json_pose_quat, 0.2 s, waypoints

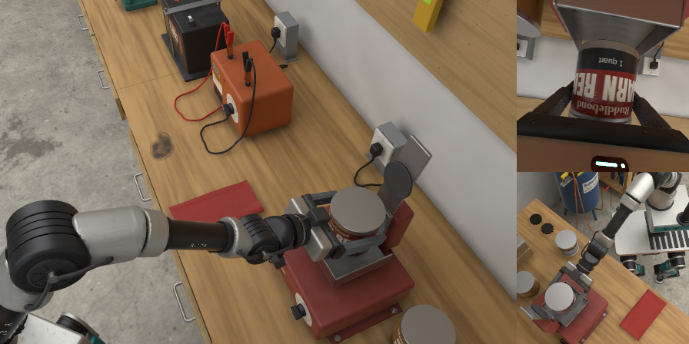R 575 573 249, 66 67 -35, -71 70 0, 112. Camera 538 22 1064, -21 57 -79, 94 35 0
{"arm": {"position": [0.575, 0.573, 0.249], "rotation": [0.526, -0.318, 0.758, 0.218], "gripper": 0.112}}

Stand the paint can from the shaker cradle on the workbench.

{"arm": {"position": [0.574, 0.573, 0.255], "rotation": [0.528, -0.318, 0.756, 0.219], "gripper": 0.101}}
